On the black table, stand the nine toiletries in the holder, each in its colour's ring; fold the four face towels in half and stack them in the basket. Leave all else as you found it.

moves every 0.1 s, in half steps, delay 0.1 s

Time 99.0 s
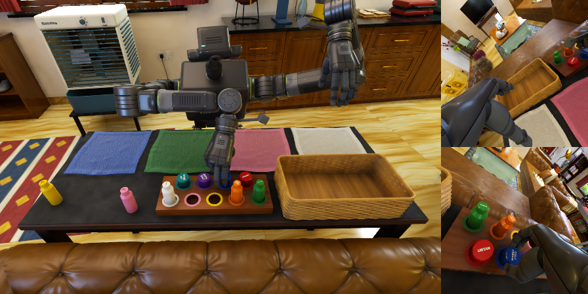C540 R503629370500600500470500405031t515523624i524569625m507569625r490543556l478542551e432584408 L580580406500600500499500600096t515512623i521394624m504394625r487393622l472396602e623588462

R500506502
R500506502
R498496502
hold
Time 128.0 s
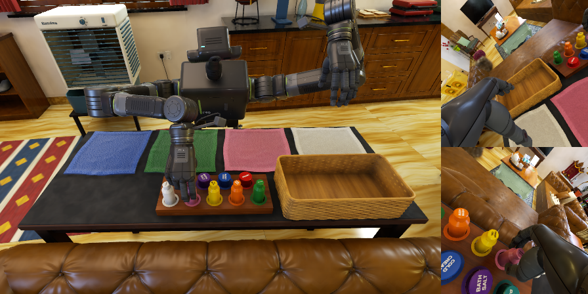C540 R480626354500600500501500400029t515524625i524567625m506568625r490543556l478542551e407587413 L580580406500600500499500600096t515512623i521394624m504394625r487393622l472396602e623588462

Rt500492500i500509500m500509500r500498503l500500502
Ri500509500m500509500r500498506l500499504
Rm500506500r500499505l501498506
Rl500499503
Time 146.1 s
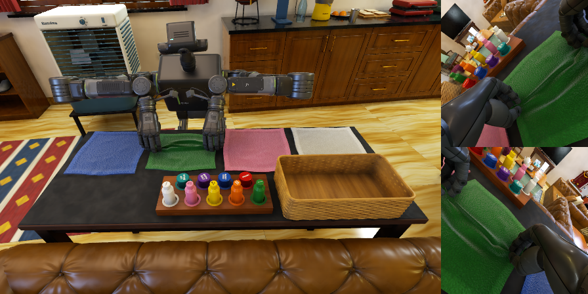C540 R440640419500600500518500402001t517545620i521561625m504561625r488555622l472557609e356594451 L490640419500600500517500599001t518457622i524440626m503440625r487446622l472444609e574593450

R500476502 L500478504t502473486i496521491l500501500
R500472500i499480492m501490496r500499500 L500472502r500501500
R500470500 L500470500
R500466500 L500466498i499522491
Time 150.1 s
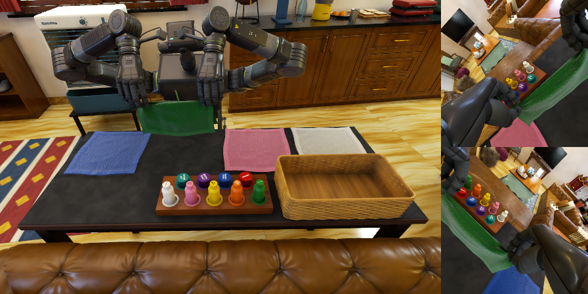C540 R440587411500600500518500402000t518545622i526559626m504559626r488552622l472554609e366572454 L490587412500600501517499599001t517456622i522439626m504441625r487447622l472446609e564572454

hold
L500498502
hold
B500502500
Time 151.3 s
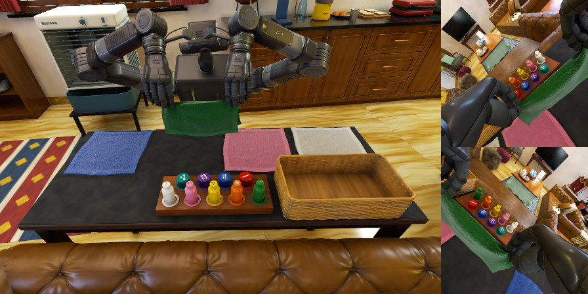C540 R463587410500600500518500402000t518545622i526559626m504559626r488552622l472554609e386572452 L513587410500600500517500599001t517456622i522439626m504441625r487447622l472446609e584572453

B505563500
B505568501
B505570501
B506570501
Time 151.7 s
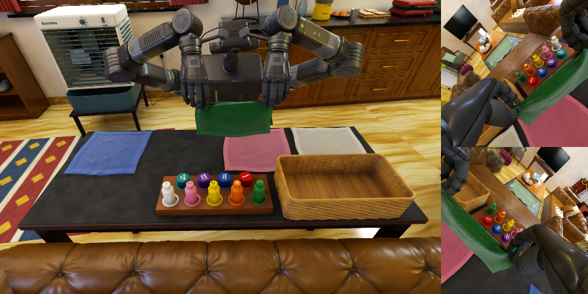C540 R491587407500600500518500402000t518545622i526559626m504559626r488552622l472554609e413572451 L541587408500600500517499599001t517456622i522439626m504441625r487447622l472446609e611572451

B506571501
B506570500
B506569500
B505565501
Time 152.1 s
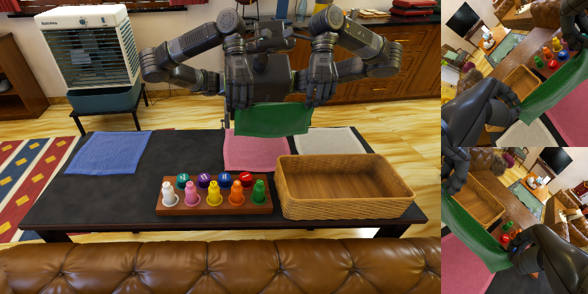C540 R522587405500600500518500402000t518545622i526559626m504559626r488552622l472554609e444572448 L572587405500600500517500599001t517456622i522439626m504441625r487447622l472446609e641572449

B504561501
B504555501
B504549500
B504542500
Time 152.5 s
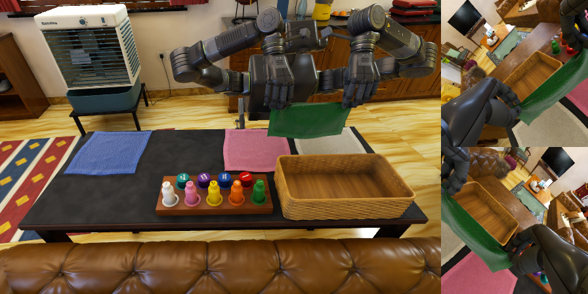C540 R548587404500600500518500402000t518546622i526559626m504559626r488552622l472554609e470572446 L598587404500600500516500599001t517456622i522439626m504441625r487447622l472446609e668572447

B503535500
B502527501
B501519500
B501510500
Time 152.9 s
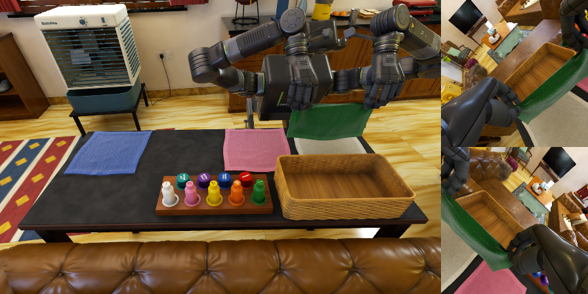C540 R562587402500600500518500402000t518545622i526559626m504559626r488552622l472554609e486572445 L612587403500600500516500599001t517456622i522439626m504441625r487447622l472446609e684572446

hold
hold
hold
hold
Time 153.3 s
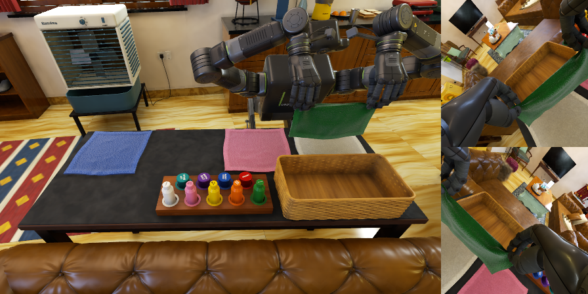C540 R563587402500600500518500402000t518546622i526559626m504559626r488552622l472554609e489572445 L613587403500600500516500599001t517456622i522439626m504441625r487447622l472446609e686572446

hold
hold
R498498498 L498498498
R499498494 L499498494
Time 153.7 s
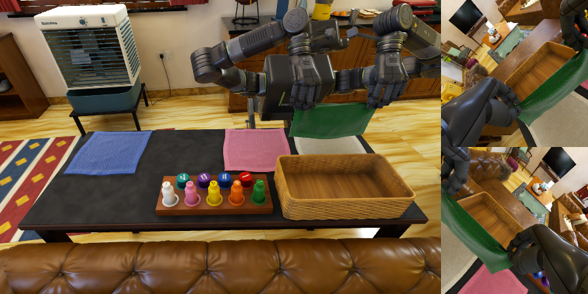C540 R563587402500600500518500402000t518545622i526559626m504559626r488552622l472554609e489572445 L613587403500600500516500599001t517456622i522439626m504441625r487447622l472446609e686572446

R499498486 L497498488
R500498482 L498498482
R498498478 L498498476
R497498474 L499498472
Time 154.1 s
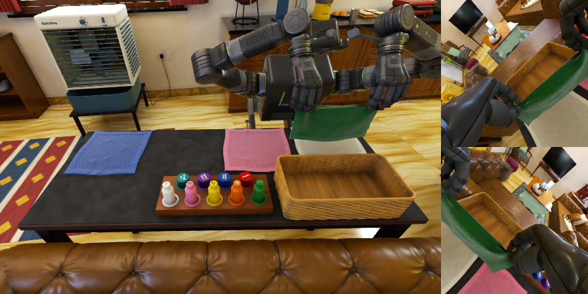C540 R563587399500600500518500402000t518545622i526559626m504559626r488552622l472554609e489572444 L613587400500600500516499599001t517456622i522439626m504441625r487447622l472446609e685572445

R497498468 L497498468
R496496463 L496498463
R496496457 L496498459
R496498455 L496498455
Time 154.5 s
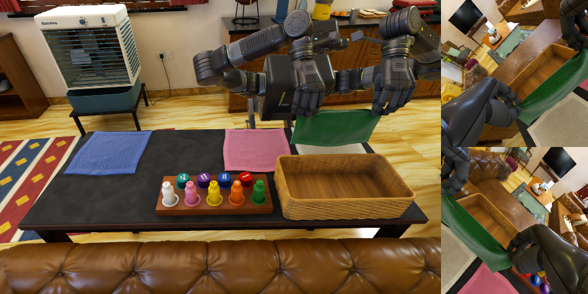C540 R562587392500600500518500402000t518545622i526559626m504559626r488552622l472554609e491573442 L612587392500600501516499599001t517456622i522439626m504441625r487447622l472446609e683573443

R496498453 L496498453
R496498453 L496498453
R496498453 L495500453e477502486
R498502456 L496504455e477502486
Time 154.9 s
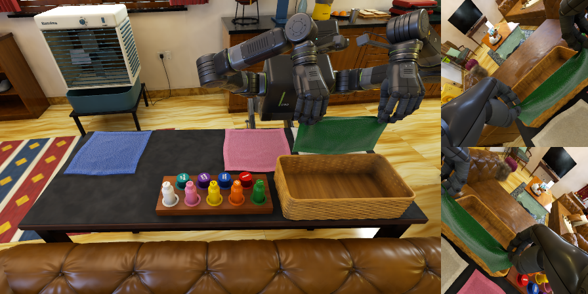C540 R562587382500600500518500402000t518545622i526559626m504559626r488552622l472554609e494574439 L611587383500600501516499599001t517456622i522439626m504441625r487447622l472446609e679574439

R498514462 L496514461e485510487
R497528470 L497526468e491518485
R498538482 L498538482
R498542496 L500544496
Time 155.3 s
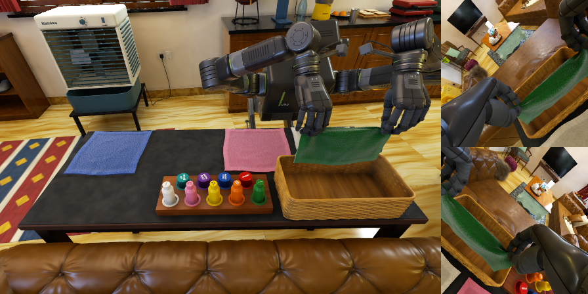C540 R561591375500600500518500402000t518545622i526559626m504559626r488552622l472554609e496576437 L611591375500600501516499599001t517456622i522439626m504441625r487447622l472446609e676575437

R501546508 L501546508
R501546514 L501544514
R500542516 L500542516
R500536518 L500538518
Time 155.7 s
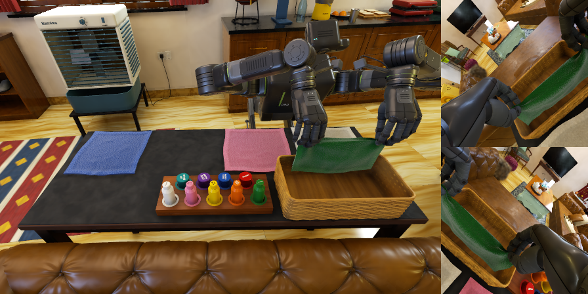C540 R561600375500600500518500402000t518545622i526559626m504559626r488552622l472554609e493581436 L611600376500600500516500599001t517456622i522439626m504441625r487447622l472446609e679580436

R500530520 L500532518
R500526518e488510503 L500526518
R500520516e494502503 L500520516
R501516514 L500516516e508504503
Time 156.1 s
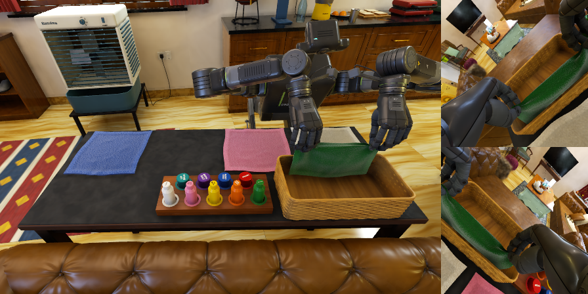C540 R561607379500600500518500402000t518545622i526559626m504559626r488552622l472554609e489584437 L611607379500600500516500599001t517456622i522439626m504441625r487447622l472446609e682583436

R499512512 L501512512
R499508508 L499506508
R499504506 L499504506
hold
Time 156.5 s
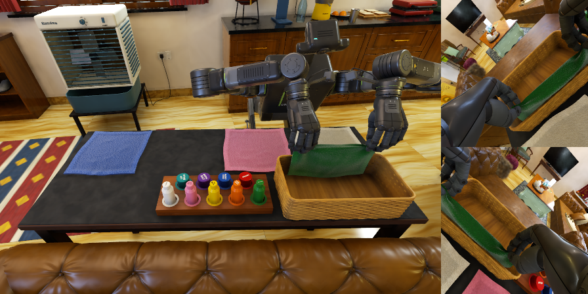C540 R561609380500600500518500402000t518545622i526559626m504559626r488552622l472554609e488584438 L610609381500600500516500599001t517456622i522439626m504441625r487447622l472446609e684583437

hold
L500498502500502500500
hold
hold
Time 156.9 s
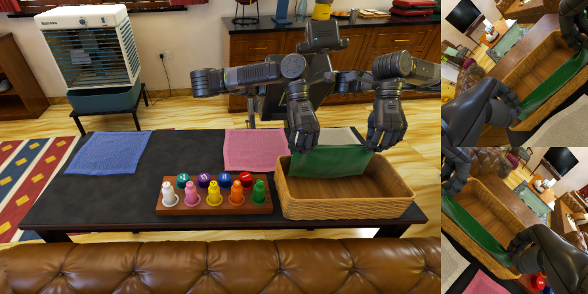C540 R561610381500600500518500402000t518545622i526559626m504559626r488552622l472554609e488584438 L610610381500600500517500599001t517456622i522439626m504441625r487447622l472446609e684584437

hold
hold
hold
hold
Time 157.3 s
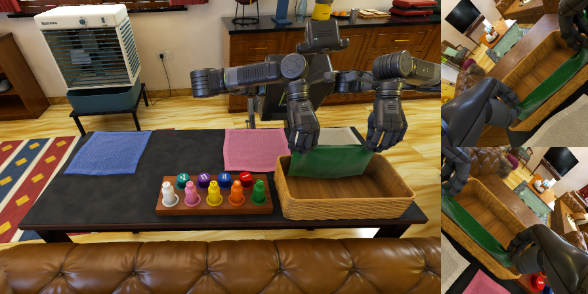C540 R561610381500600500518500402000t518545622i526559626m504559626r488552622l472554609e488584438 L610610381500600500517500599001t517456622i522439626m504441625r487447622l472446609e684584437

R500500498 L500498500
R500502496 L500502496
R501506492 L499506492
R501508488 L499508488
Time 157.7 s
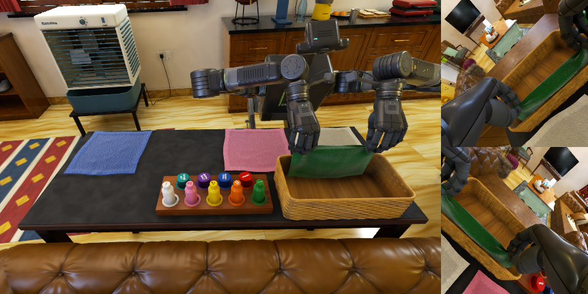C540 R561610380500600500518500402000t518545622i526559626m504559626r488552622l472554609e488585438 L610610380500600500517500599001t517456622i522439626m504441625r487447622l472446609e684584437

R502512484 L500510484
R502514482 L500512482
R502516480 L500516478498500500500
R502516478496500500500 L498516478496500500500
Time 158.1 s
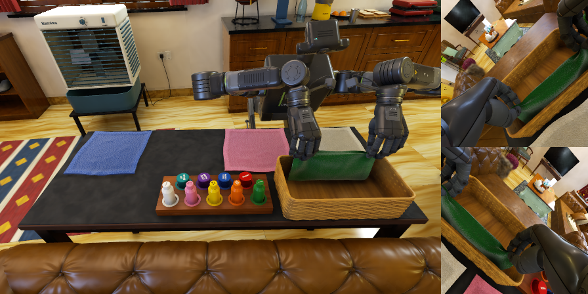C540 R561613376500600500518500402000t518545622i526559626m504559626r488552622l472554609e488586436 L610613377500600501517499599001t517456622i522439626m504441625r487447622l472446609e683585436

R502516476494500501500 L500518478494500501500
R500518478490500501500 L500518478490500501500
R500518478488500501500 L500518478488500501500
R500520480486498499500 L500520478486502499500
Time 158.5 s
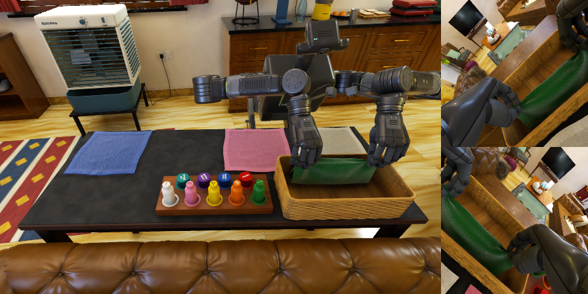C540 R561617371500600495518495402000t518546621i526559626m504559626r488552622l472554609e489588435 L610617371500600496517504598001t517456622i522439626m504441625r487447622l472446609e683588434

R500520480484498498500 L500520480484502498500i498523491
R500522480482498500500 L502520480482502500500m501510496
R500520480482498500500 L500520482482502500500e508512501
R500520482482498500500i494480492 L502520482482502500500t503473485r500501500
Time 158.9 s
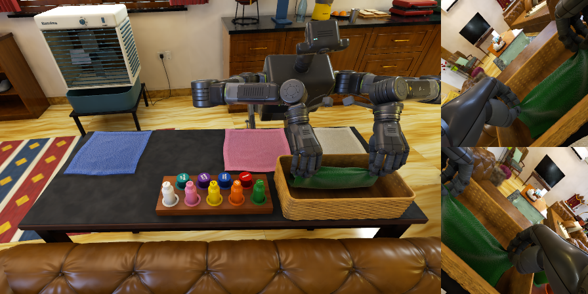C540 R561621366500599484519485403000t518546621i526559626m504559626r488552622l472554609e488592435 L610621366500599485518515597001t516456622i520439626m504441625r487447622l472446609e684591434

R500522482482500500500 L500520482482502500500
R500522482482498500500i496479491 L500522480482500500500
R502524482484498500500t504524487i499478491r500499500 L500524480482500500500
R500522480484498500500 L502524482484500498500
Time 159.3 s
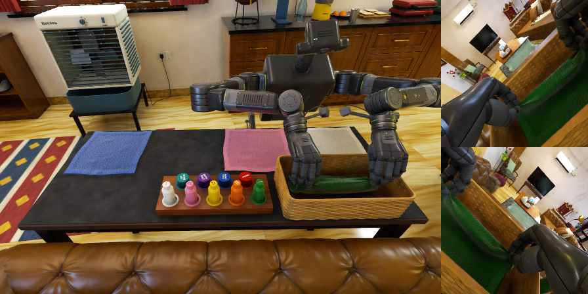C540 R561626361500596473521473406000t516546621i522559626m504559626r488552622l472554609e486595435 L610626362500596473519527595001t516456622i520439627m504441625r487448622l472446609e686594434

R500522480486500501500m500489495l501499500 L502524482486502499500i500524490
R500522482488500499500t502525486 L500522482488502499500
R502520484492500499500 L500520482492500501500
R500520484494500499500 L500520484494500501500i492520491l500501500
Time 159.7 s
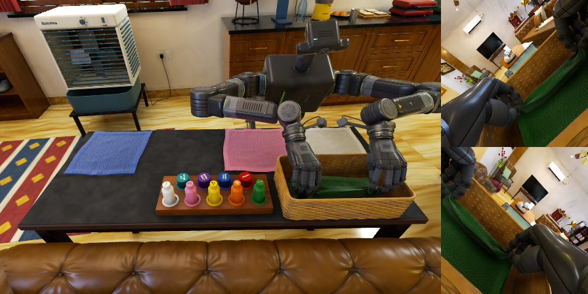C540 R562631357500593464521465409000t517546621i526556626m503557625r488551622l473553609e485599434 L610631357501593464520535592000t517455622i529443626m504441626r487448622l472446609e686599433

R499516486 L501516486i491518492m500510495
R499514488r500499500 L501512488t503473486
R501508492m501490495 L501508492i495520491
R501504494 L501504494i495521491r500501500
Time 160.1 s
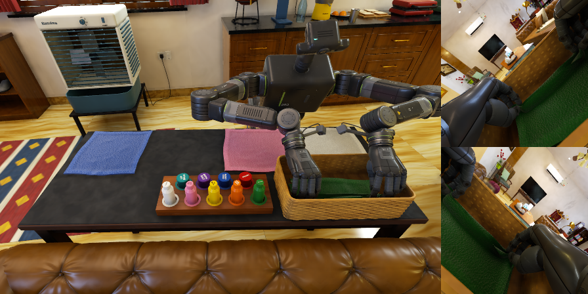C540 R561634354500593463521463409000t517546621i526556626m503557625r488551622l473553609e486602433 L610634354500593463520537591000t515454622i525442626m503441625r487448622l472447609e686601432

L500502498m502511495
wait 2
Lt504474485
hold
Rt502522489i494484493m501491496r499502500l499501500 Lt504477488i496520492m501510496r500499500l500499501
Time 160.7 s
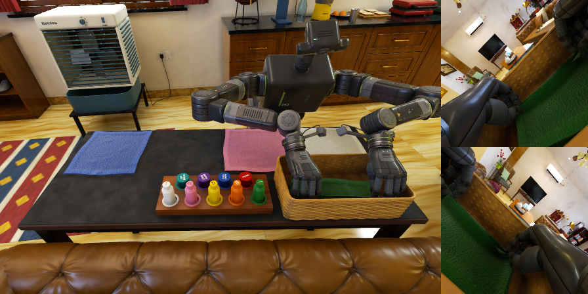C540 R562635353500593463521463409000t517546621i526556626m503557625r488550622l473553609e486603433 L610635353500593463520537591000t515454622i524441626m503441626r487449622l472447609e685602432

Rt500507496i495493496m501498498r499508500l499506500 Lt502493496i497509496m501503498r500493500l499493501
Rt499488502i497504499m501506500r500510500l500512500 Lt500512501i498497498m501496499r500489500l500489500
Rt499481503i498509500m500508500r500513500 Lt500518503i498493499m501493500r500486500
Rt499480503i498510500m500508500l500508500 Lt500519503i498493499m500494500l500493500
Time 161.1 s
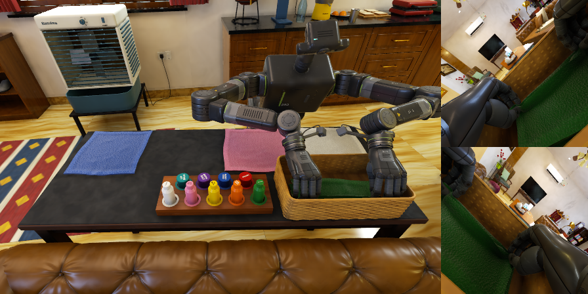C540 R562635353500593463521463409004t516541622i522559625m504561625r487559622l472562609e486603433 L610635353500593463520537591006t515460622i522439625m504438625r487440621l472438609e686602432

Rt499489501i499506500m500504500r500506500l500506500 Li499495500l501494500
Rt500497500 Lt500503500i499499500m500499500
hold
Lt500499500i500501500
hold
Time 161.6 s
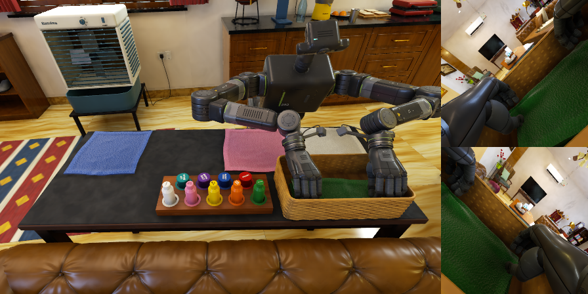C540 R561635353500593463521463409025t515527624i521567625m504567625r487567622l472569609e486603433 L610635353500593463520537591025t515473624i521434625m504433625r487433622l473431609e686602432

hold
R500494502 L500494502
R500490502 L500490502
R500484502 L500484502
R500480502 L500480502
R500474500 L500474500e494486499
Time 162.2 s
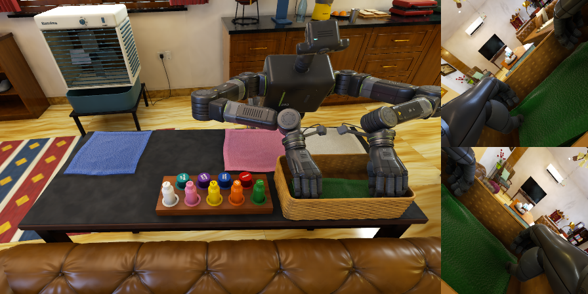C540 R561633353500593463521463409025t515527624i521567625m504567625r487567622l472569609e486602433 L610633353500593463520537591025t515473625i521434625m504433625r487433622l473431609e685602432

R500470500 L502470500e496480502
R500464502 L502464502
R500462502 L502462502
R500458502 L500460502
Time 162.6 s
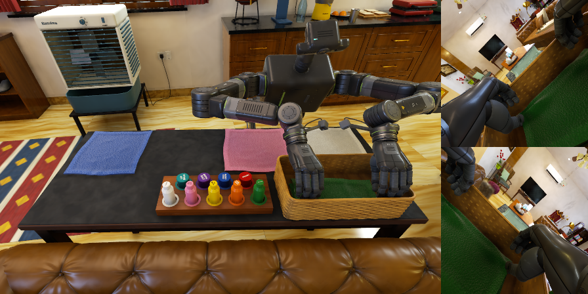C540 R561628353500593463521463409025t515527624i521567625m504567625r487567622l472569609e487600433 L610628353500593463520537591024t515473625i521434625m504433625r487433622l473431609e685598433

R500460502 L500460502
R502460504502500500500 L498458504502500500500
R502460504506500501500 L500458504506500499500
R501460506510500501500 L499460506510500499500
